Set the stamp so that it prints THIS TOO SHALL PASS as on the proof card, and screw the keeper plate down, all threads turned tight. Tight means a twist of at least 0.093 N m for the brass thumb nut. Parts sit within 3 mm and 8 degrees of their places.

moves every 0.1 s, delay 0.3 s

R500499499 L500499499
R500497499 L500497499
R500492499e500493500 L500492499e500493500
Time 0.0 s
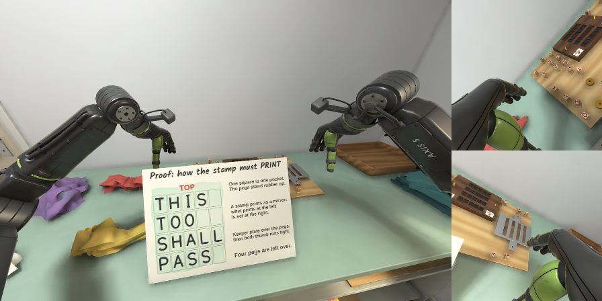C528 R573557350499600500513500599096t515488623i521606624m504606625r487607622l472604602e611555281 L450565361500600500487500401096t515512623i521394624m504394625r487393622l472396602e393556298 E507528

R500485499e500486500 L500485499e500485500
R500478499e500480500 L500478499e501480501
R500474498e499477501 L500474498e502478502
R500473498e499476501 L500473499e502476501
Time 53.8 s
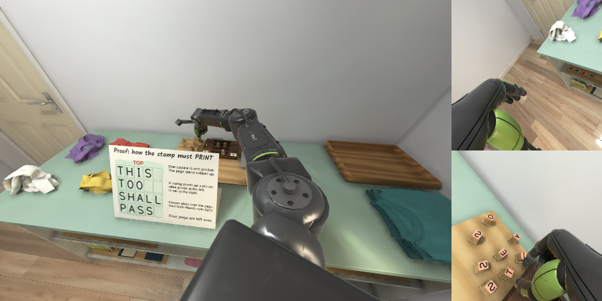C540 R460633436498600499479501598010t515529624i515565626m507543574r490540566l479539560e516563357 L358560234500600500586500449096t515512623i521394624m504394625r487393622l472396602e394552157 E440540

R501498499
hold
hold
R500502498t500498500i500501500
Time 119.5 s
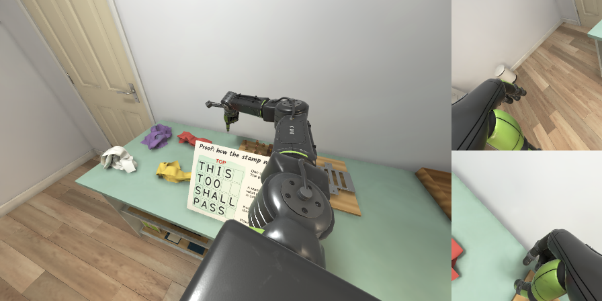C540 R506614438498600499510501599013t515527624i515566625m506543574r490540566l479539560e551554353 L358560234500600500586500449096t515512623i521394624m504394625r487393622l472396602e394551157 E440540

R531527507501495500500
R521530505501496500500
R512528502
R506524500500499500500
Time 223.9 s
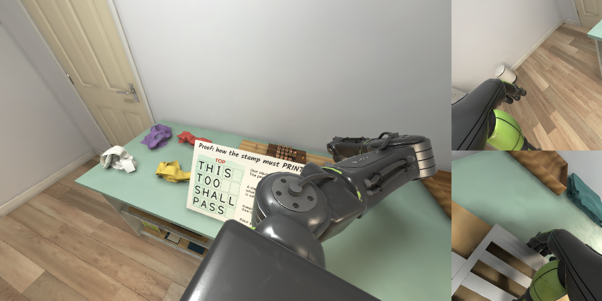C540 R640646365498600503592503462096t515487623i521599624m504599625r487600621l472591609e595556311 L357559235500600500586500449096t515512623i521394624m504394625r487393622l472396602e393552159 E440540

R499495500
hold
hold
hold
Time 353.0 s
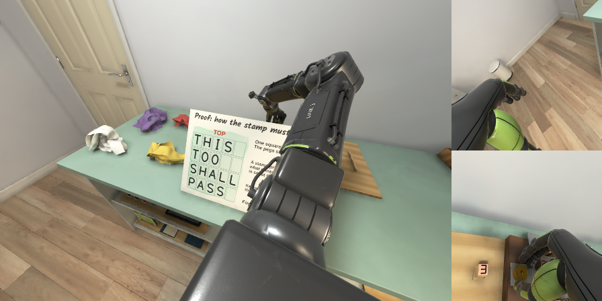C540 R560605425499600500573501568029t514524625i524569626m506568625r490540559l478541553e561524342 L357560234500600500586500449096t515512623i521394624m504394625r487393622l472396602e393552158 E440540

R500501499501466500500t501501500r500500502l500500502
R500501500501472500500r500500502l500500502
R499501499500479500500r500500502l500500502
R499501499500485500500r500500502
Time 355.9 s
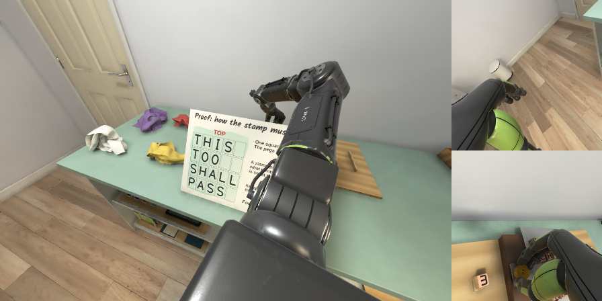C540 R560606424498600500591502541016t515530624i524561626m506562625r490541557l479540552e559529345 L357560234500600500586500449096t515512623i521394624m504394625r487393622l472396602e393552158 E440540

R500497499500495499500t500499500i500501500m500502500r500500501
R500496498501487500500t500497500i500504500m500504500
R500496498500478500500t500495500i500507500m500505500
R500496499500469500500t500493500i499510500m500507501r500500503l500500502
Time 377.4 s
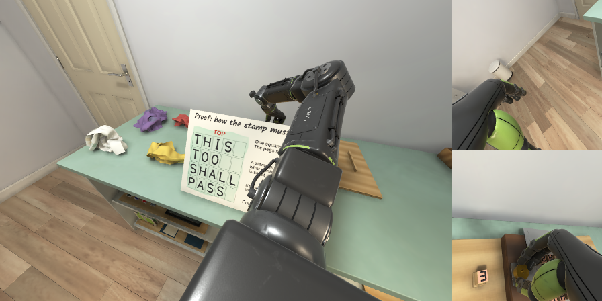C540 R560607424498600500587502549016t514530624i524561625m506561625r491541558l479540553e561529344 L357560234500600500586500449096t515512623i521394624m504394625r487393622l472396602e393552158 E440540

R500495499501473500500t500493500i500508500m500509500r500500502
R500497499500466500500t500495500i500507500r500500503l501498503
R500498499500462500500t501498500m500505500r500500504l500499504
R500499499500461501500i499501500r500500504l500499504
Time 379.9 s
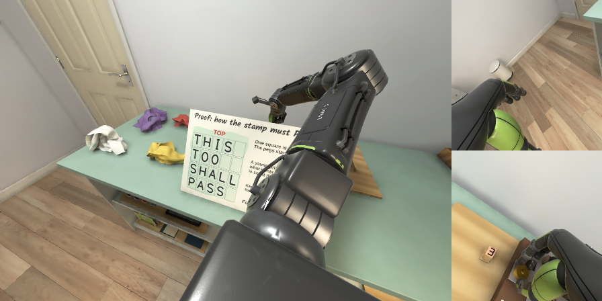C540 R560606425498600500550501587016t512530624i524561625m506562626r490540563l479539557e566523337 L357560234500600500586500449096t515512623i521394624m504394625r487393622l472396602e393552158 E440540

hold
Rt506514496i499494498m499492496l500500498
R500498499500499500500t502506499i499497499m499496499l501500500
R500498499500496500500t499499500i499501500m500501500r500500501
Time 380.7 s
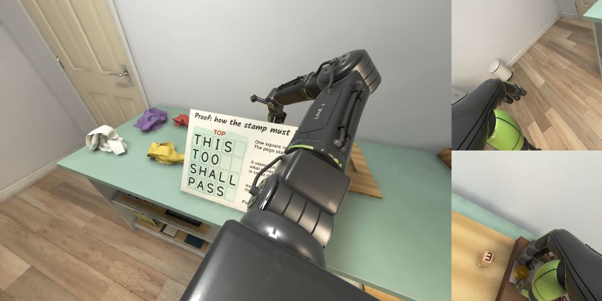C540 R560606425498600500550501587020t512528624i524562625m506564626r490540560l479540554e567523337 L357560234500600500586500449096t515512623i521394624m504394625r487393622l472396602e393552158 E440540

R500500500501473500500r500500502l500498503
R499501499501480500500t502501500m500500499r500500502l500499503
R499501499500489500500r500500502
Rr500500502
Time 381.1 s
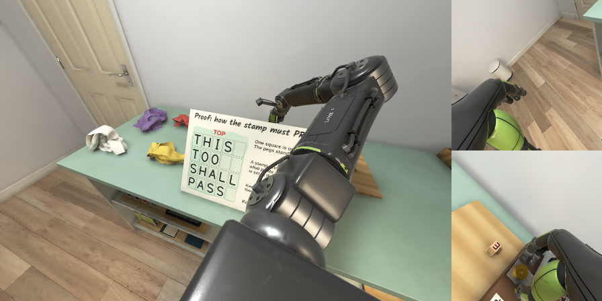C540 R561606425498600500515500599033t513522624i524570625m506571626r490540562l479540557e572525334 L357560235500600500586500449096t515512623i521394624m504394625r487393622l472396602e393552158 E440540

Rr500500502l500500501
hold
R500498499t500502500i500496500m500497500
R500498499t500504500i500495500m500496500
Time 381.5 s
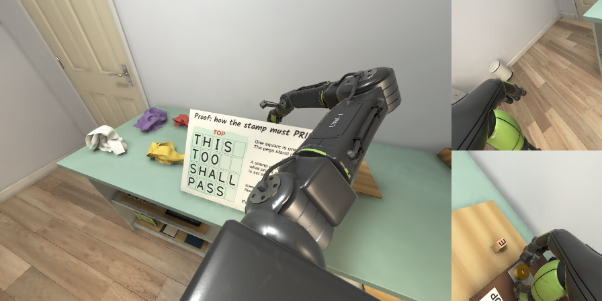C540 R560607425498600500501500600032t515523624i524570625m506570625r490540565l478539559e576529332 L357560234500600500586500449096t515512623i521394624m504394625r487393622l472396602e393552158 E440540

R500497499i500495500m500496500
Rt500503500i500495500m500496500
R499498499t500503500i500495500m500496500
Rt500503500i500494500m500496500
Rt500503500i500500499m500496500
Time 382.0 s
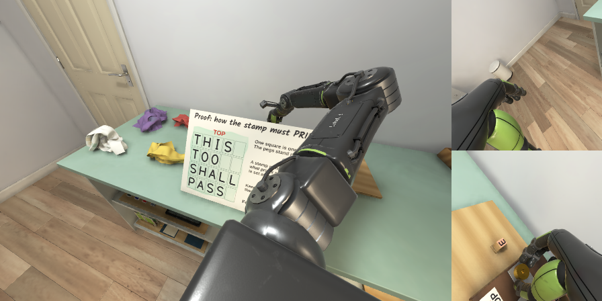C540 R561606425498600500501500600024t515527624i524565625m506566625r490540566l478539559e576529332 L357560234500600500586500449096t515512623i521394624m504394625r487393622l472396602e393552158 E440540

Rt500499500m500498500
Rt501507498i499494498m500497499
Rt501515496i498489498m500494497r500500497l501500497
Rt501514496
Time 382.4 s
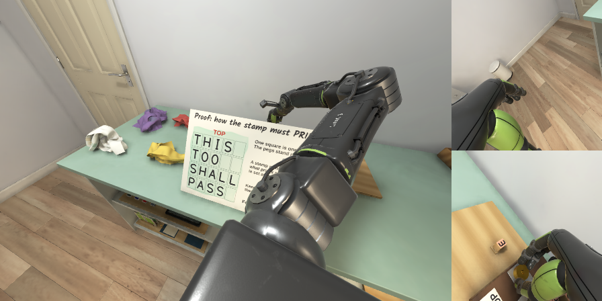C540 R560606425498600500501500600019t515529624i524563626m506563625r490540566l478539559e576529332 L357560234500600500586500449096t515512623i521394624m504394625r487393622l472396602e393552158 E440540

Rt502515496i498490497m499493497r500500497
R500499499500506500500r500500497l501501497
R500499499500514500500
R500499499500518500500r500500497
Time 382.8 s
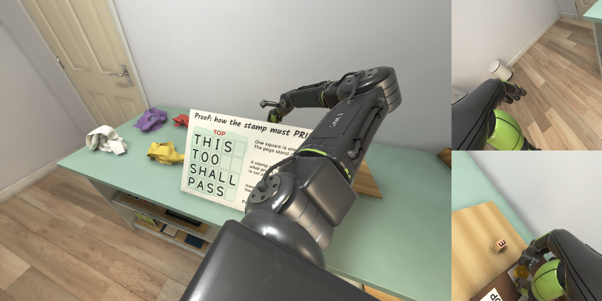C540 R560606425498600500501500600016t515530624i524562626m507562625r490540563l479539557e576529332 L357560234500600500586500449096t515512623i521394624m504394625r487393622l472396602e393552158 E440540

R501499499500519499500t504517495i498490497m500493497r500500497l500500498
R501500499500519499500t505519493i498489496m500491496l500500498
R501500499500518500500t506521493i498487496m500490496r499501498l500500498
R501499499500519500500l500501498
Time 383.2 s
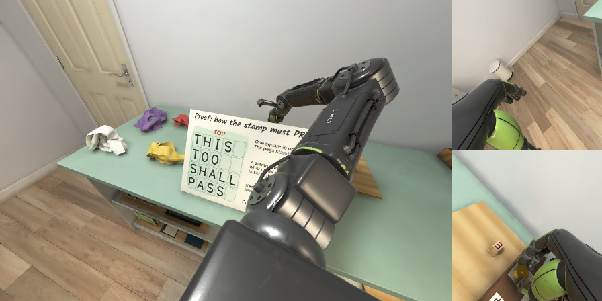C540 R560606425497600500518500598016t513531624i524561625m506562625r491540560l479540554e572525334 L357560234500600500586500449096t515512623i521394624m504394625r487393622l472396602e393552158 E440540

R501499499500519500500t508521493
R501500499500514500500r500501499l500501499
R501499499500510500500
R501499498500507500500t510521492m499490495r500501499l500501499
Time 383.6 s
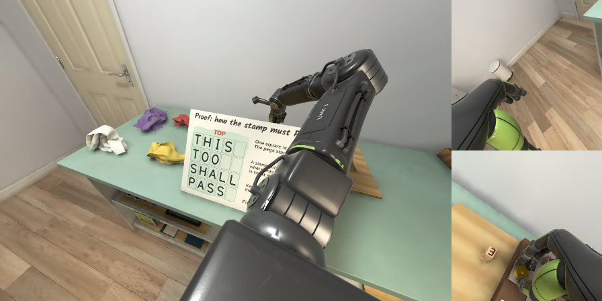C540 R560606425498600500548501588014t511531623i525560626m506562625r490541557l479540552e566523337 L357560235500600500586500449096t515512623i521394624m504394625r487393622l472396602e393552158 E440540

R500499499500500500500
R500499499
Rt511521493r500502499
Rt504516495i497489496m500492497
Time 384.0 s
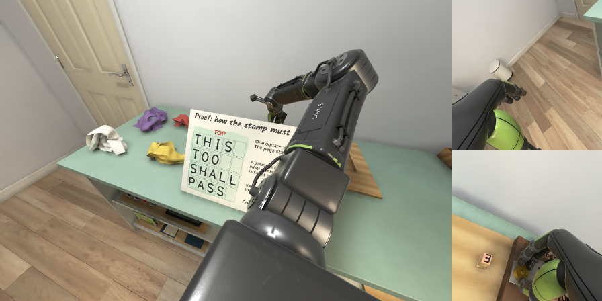C540 R561606425498600500559501581014t511532623i525560626m506561624r490542556l478541551e565523338 L358560235500600500586500449096t515512623i521394624m504394625r487393622l472396602e393552158 E440540

Rt503517494i497489496
R500499500m500491497
hold
hold
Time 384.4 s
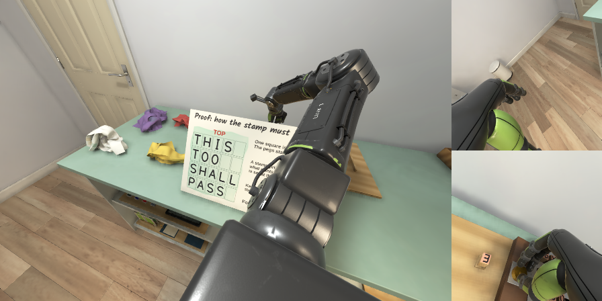C540 R561605425498600500557501582007t514536622i524558625m506559624r490543556l478542550e565523338 L357560235500600500586500449096t515512623i521394624m504394625r487393622l472396602e393552159 E440540

hold
hold
R500499499
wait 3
R499500499500498500500m500493496l500500501
R498502499500495500500t502509497i499499499m500499498r500499502l501499502
R498502499500487501500t501496500i501509500m500507500r500498506l501498505
R498502498500478501500t501488501i501514501m500512501r500496507l501498507
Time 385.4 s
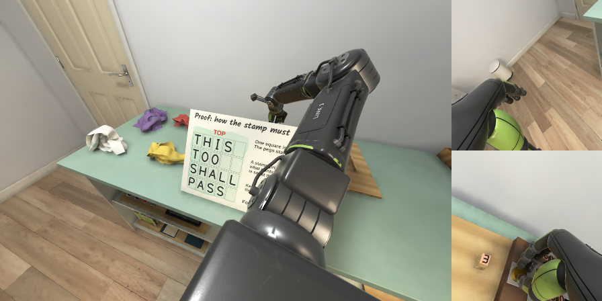C540 R561605425498600500557501582006t514535623i524555624m506558624r490543555l478542550e565523338 L357560235500600500586500449096t515512623i521394624m504394625r487393622l472396602e393552158 E440540

R498503499500472500500t500486502i501515502m500511502r500498507
R498504499500469500500t500484502l500499504
R498504499501473500500t500487502i499503500r500501503l500500502
R499501499501482500500t500498500r500500502
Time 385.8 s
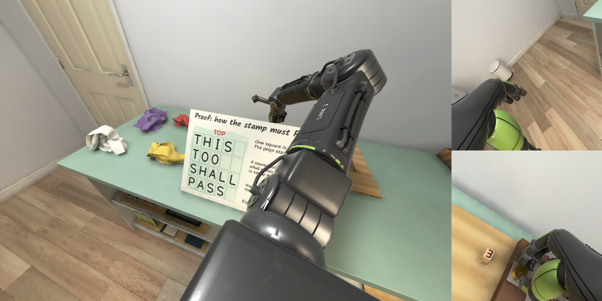C540 R561605425497600500541501591013t515535622i524563624m506564624r490541561l479540555e568523336 L357560235500600500586500449096t515512623i521394624m504394625r487393622l472396602e393552159 E440540

R500499499500491500500t500503500i500499500
R500498499500497500500
R499499499
hold
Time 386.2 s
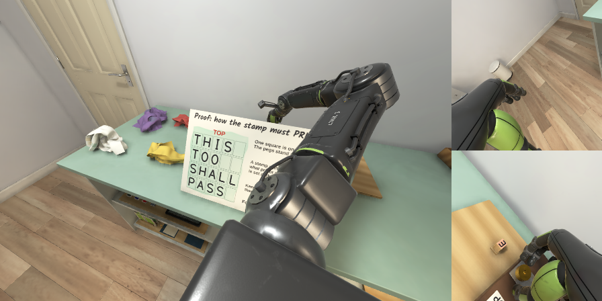C540 R560607425498600500502500600036t515520624i523571625m506570625r490540566l479539559e576529332 L357560234500600500586500449096t515512623i521394624m504394625r487393622l472396602e393552158 E440540

hold
R500497499
R501496499
hold
hold
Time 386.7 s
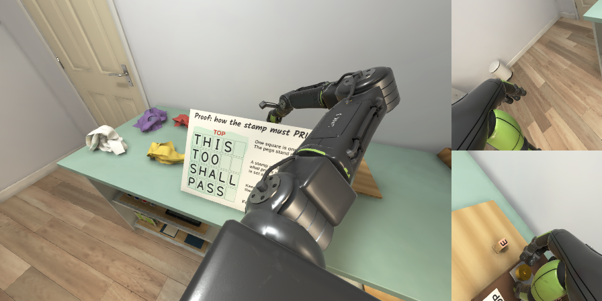C540 R560607425498600500501500600032t515523624i524571626m506570625r490540566l479539559e576529332 L357560234500600500586500449096t515512623i521394624m504394625r487393622l472396602e393552158 E440540

hold
Rt500505500i500494500m500495500
hold
Ri500494500m500495500
Rt500504500i500494500m500495500
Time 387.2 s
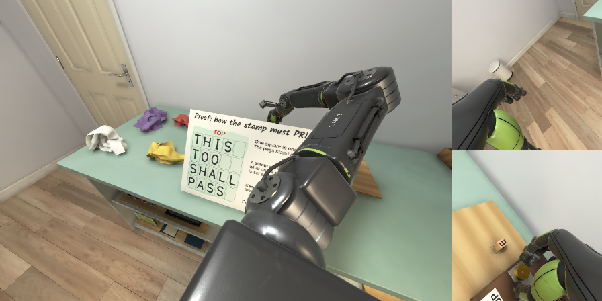C540 R560607425498600500501500600032t515523624i524570626m506570625r490540566l479539559e576529332 L357560234500600500586500449096t515512623i521394624m504394625r487393622l472396602e393552158 E440540

Rt500504500i500494500m500495500
Rt500504500i500493500m500495500
Rt500504499i499496499m500498499
Rt501513496i498493497m500494497r500501498l500500498
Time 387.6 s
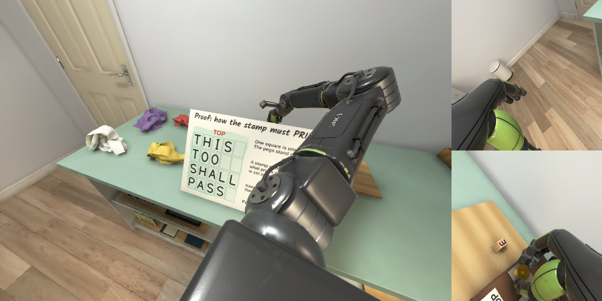C540 R560607425498600500501500600019t515529625i524562626m506563626r490540566l479539559e576529332 L357560235500600500586500449096t515512623i521394624m504394625r487393622l472396602e393552158 E440540

Rt502522492i498490495m500490495r500500497
Rt501517495i498491497m500492497l501500497
Rr500500497
Rr500500497l501501498
Rr500500497l500500498
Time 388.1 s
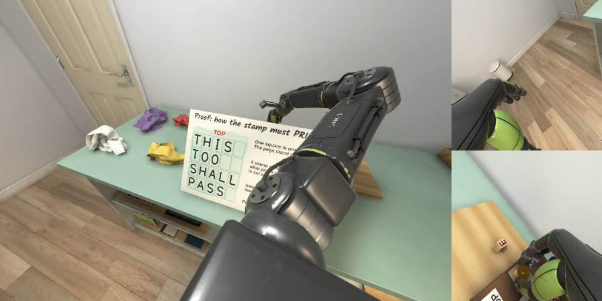C540 R560607425498600500501500600016t515530624i524560625m506562625r490540564l479539558e576529332 L357560234500600500586500449096t515512623i521394624m504394625r487393622l472396602e393552158 E440540

hold
Rr500500497l500500498
hold
Rr500501497l500501498
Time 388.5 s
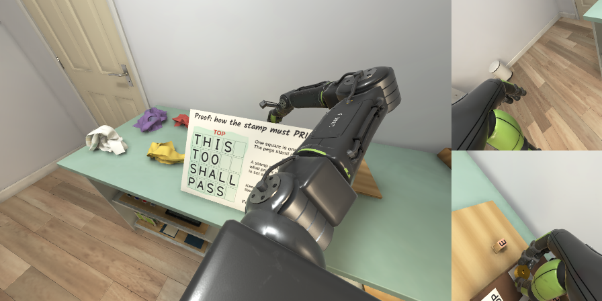C540 R560607425498600500501500600016t515530624i524561626m507562625r491540560l479539554e576529332 L357560234500600500586500449096t515512623i521394624m504394625r487393622l472396602e393552158 E440540

hold
hold
R500498499500507500500i499492497r499501499l500501499
R500498499500513500500
R500498499500515500500
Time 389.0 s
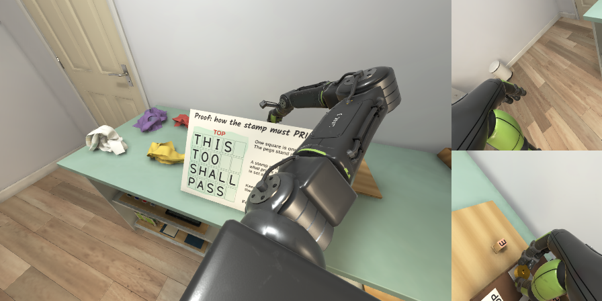C540 R560607425498600500501500600016t515530624i524561626m507562625r491541557l479540552e576529332 L357560234500600500586500449096t515512623i521394624m504394625r487393622l472396602e393552158 E440540

R500497499500516500500t503515495m499492496r500502499
R501497499500516499500
R501497499500515499500t505517494i498492497m499491496
R501497499501509500500t507519494i497490497m500490496
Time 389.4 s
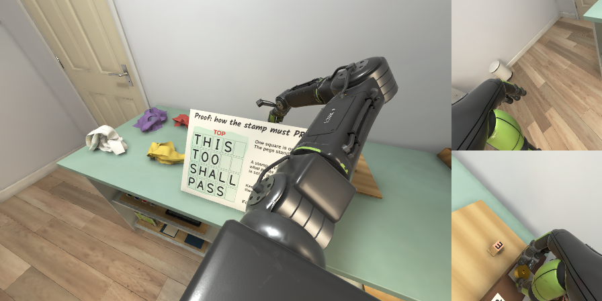C540 R560607425497600500523501597016t513531624i525560625m506563625r490542556l478541551e571524334 L357560234500600500586500449096t515512623i521394624m504394625r487393622l472396602e393552158 E440540

R500497499t508521493i497489496m500488495
R500497499500501500500t509522492
hold
Rt510522492
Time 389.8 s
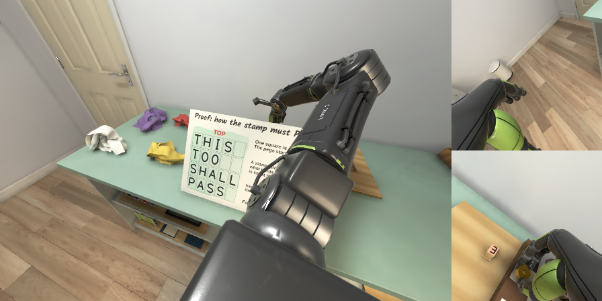C540 R560607425498600501536500593015t511531624i524560625m506563625r490543556l478541551e569523335 L357560234500600500586500449096t515512623i521394624m504394625r487393622l472396602e393552158 E440540

R500497499500501500500
R500497499500506500500
R500497498500512500500
R500497498500514500500t511522492
R500497499500513500500
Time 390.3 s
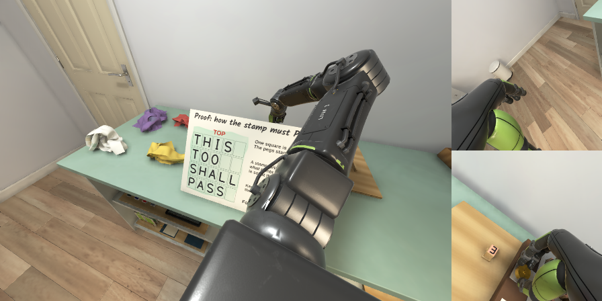C540 R560607425498600500536500593015t511531624i524560625m506563625r490543556l478541551e568523336 L357560234500600500586500449096t515512623i521394624m504394625r487393622l472396602e393552158 E440540

R500497499500508500500
Rt513522492i497489496m499487494
hold
hold
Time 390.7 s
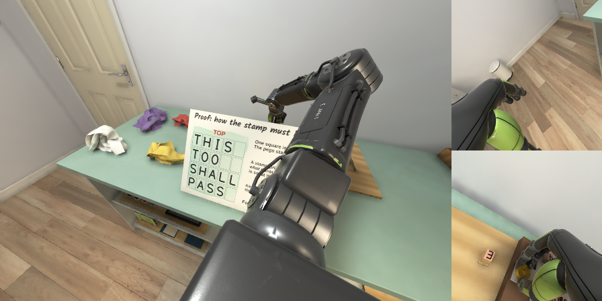C540 R560607425498600500554501584015t511531624i524560625m507563625r490543556l478541551e566523338 L357560234500600500586500449096t515512623i521394624m504394625r487393622l472396602e393552158 E440540

Rt507512497i498494498m500494497
R500497498t499500500i500499500m501500500
Rt499498500i500502500m500502500
Rt500496500i500504500m500504500
Rt502492500i500510500m500507500r500499502l500499502
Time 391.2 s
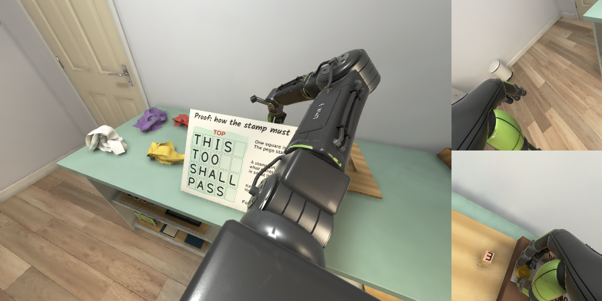C540 R560607425498600500554501584015t512531624i525560625m506563625r490543556l478541551e565523338 L357560234500600500586500449096t515512623i521394624m504394625r487393622l472396602e393552158 E440540

Rt503494500i500510499m500507499r500497503l500499504
Ri499507500m500503500r500499505l500499503
Rt502499500i499502500r500499503l501499505
Ri499499500r500500502
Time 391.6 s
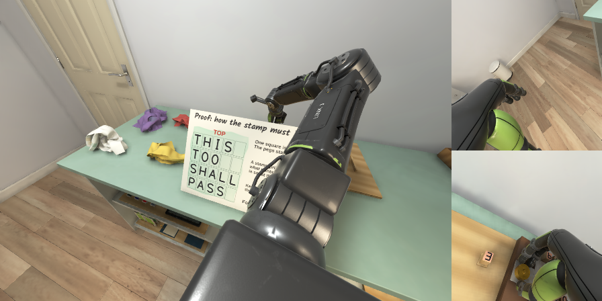C540 R560606425498600500554501584031t513524624i525569625m507571625r490542558l478541553e566523338 L357560234500600500586500449096t515512623i521394624m504394625r487393622l472396602e393552158 E440540

Rm500499500r500500502l501499504
Rr500500502l500500502
Rr500500502
Rr500500502l500500501
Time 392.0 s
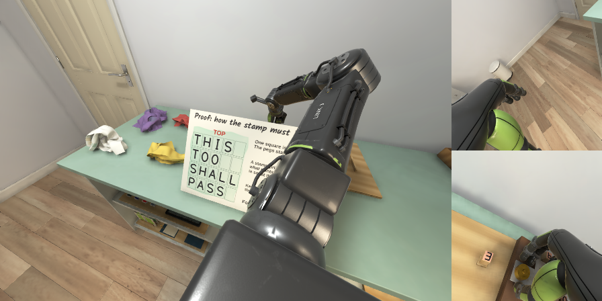C540 R560606425498600500554501584033t514523624i524571625m506571625r490541561l479539558e566523338 L357560235500600500586500449096t515512623i521394624m504394625r487393622l472396602e393552158 E440540

R500493499t501499500i500502500m500502500r500500502
R500484499r500500502e499492496
R497479495500504500500e496487495
R490482486500511500500
R485487479500517500500
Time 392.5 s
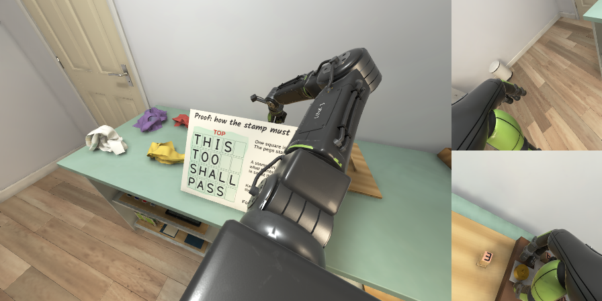C540 R560605425498600500554501584034t515522624i524571625m506572625r490541565l478539560e566522337 L357560234500600500586500449096t515512623i521394624m504394625r487393622l472396602e393552158 E440540

R482493475500521500500r500499501
R480498472500524500500
R479499472500524500500
R480499472500524500500e484492504
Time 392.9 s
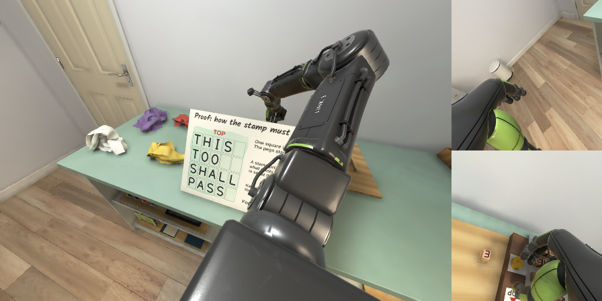C540 R556598418498600500569501572036t515522624i524572625m506573625r490541565l479539560e563516336 L357560234500600500586500449096t515512623i521394624m504394625r487393622l472396602e393552158 E440540

R480499471499524500500
R480499471499524500500
R479499471499524501500
R480500472499523501500
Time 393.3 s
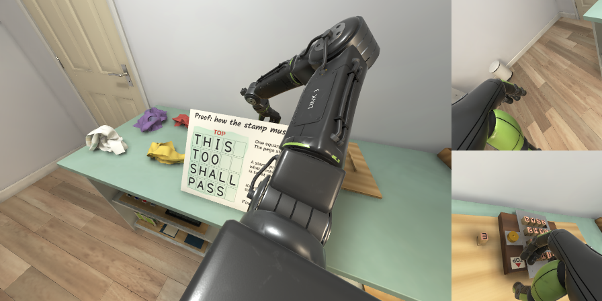C540 R547598406499600501591501542035t515522624i524572625m506573625r490540566l479539560e556511336 L357560235500600500586500449096t515512623i521394624m504394625r487393622l472396602e393552158 E440540

R482502473499523500500
R485507477499519500500e489502506
R488512483500514501500
R493515489500509501500
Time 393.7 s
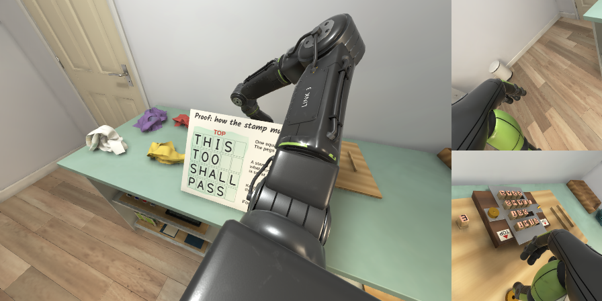C540 R538598394499600501600501508035t515522624i524572625m506573625r490540566l479539560e551510338 L357560235500600500586500449096t515512623i521394624m504394625r487393622l472396602e393552158 E440540

R498515495
R500510498
R500503499
hold
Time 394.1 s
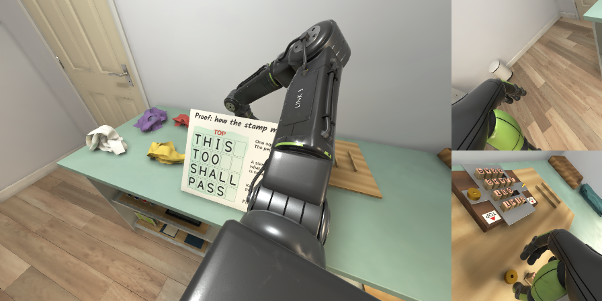C540 R534605388499600500599501489035t515522624i524572625m506573625r490540566l479539560e548513342 L357560235500600500586500449096t515512623i521394624m504394625r487393622l472396602e393552158 E440540

hold
R501503499
R501508499
R500511499501500500500
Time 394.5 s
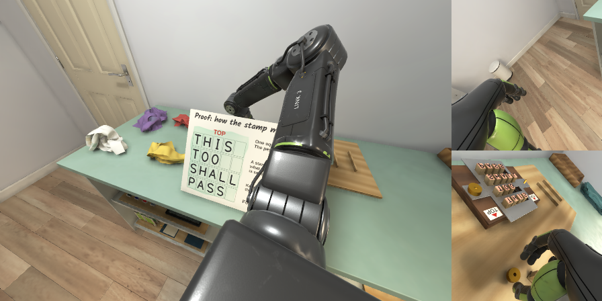C540 R534606388499600500599501489035t515522624i524572625m506573625r490540566l479539560e548514343 L357560235500600500586500449096t515512623i521394624m504394625r487393622l472396602e393552158 E440540

R500512500
R500511499
R500508499
R500503499
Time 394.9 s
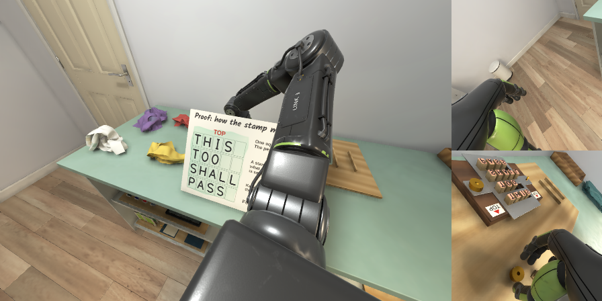C540 R534610388499600501599501489035t515522624i524572625m506573625r490540566l479539560e547516344 L357560235500600500586500449096t515512623i521394624m504394625r487393622l472396602e393552158 E440540

hold
hold
Rt500504501i500496500m500495500
hold
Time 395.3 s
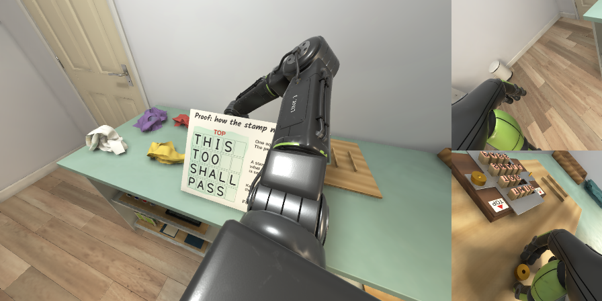C540 R534614388499600501599501489035t515522624i524572625m506573625r490540566l479539560e547518345 L357560235500600500586500449096t515512623i521394624m504394625r487393622l472396602e393552158 E440540

Ri500496500m500495500
Rt500505500i500496500m500495500
Rt500506500i500496500m500495500
Ri500496500m500495500
Rt500505500i500495500m500495500
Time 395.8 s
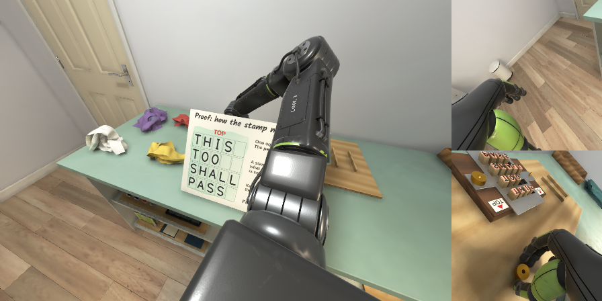C540 R534614388499600501599502489027t515526625i524568625m506567625r490540566l479539560e547518345 L357560235500600500586500449096t515512623i521394624m504394625r487393622l472396602e393552158 E440540

Rt499500499m500500499
Ri500495500m500500499
Rt500507498i500499499m500496498r500500499
Rt501513498i499498499m500494499r500500498l500500498
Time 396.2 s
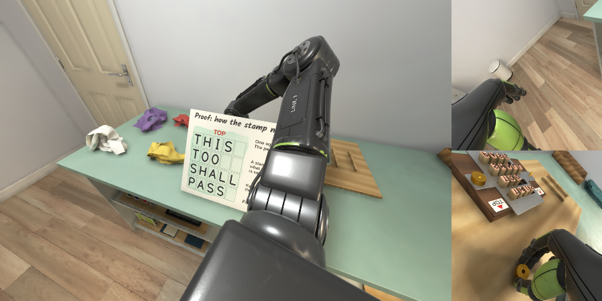C540 R534613388499600501599502489019t516529625i524563625m507563626r490540566l479539560e547518345 L357560235500600500586500449096t515512623i521394624m504394625r487393622l472396602e393552158 E440540

Rt501511498i499500499r500500497l501500497
R501494499i499497499r500500497
R501485499t501510497m499494498r500500497l501501497
R504476500500498500500i499496499m499493497r500500497
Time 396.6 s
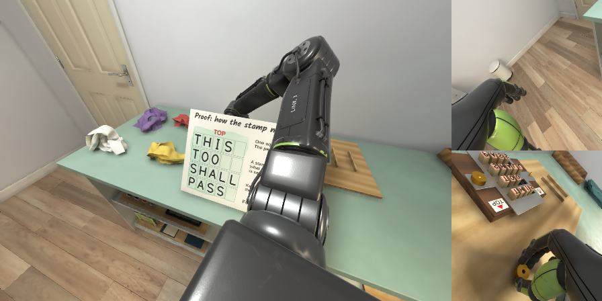C540 R534613388499600501599502489017t515530625i524563625m507563626r490540565l478539559e547518345 L357560235500600500586500449096t515512623i521394624m504394625r487393622l472396602e393552158 E440540

R510471501500494500500r500500497l500500498
R518473502500488500500i499495499r500500497l500500498
R526478505500482500500l500500498
R532486507500479499500t501511497r500501497l500501498
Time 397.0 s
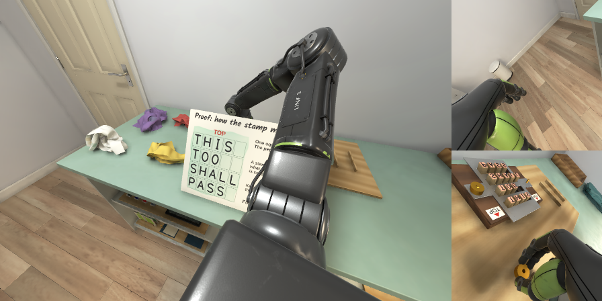C540 R535606388498600501600502491017t516531625i523563625m506563626r490540561l479540555e548515343 L357560235500600500586500449096t515512623i521394624m504394625r487393622l472396602e393552158 E440540

R534492507500477499500t501512496m500492497l500501498
R534496507500477500500t501513496i500495498
R534498507500477500500t500513497r499501499l500501499
R535499507501477499500l500501499
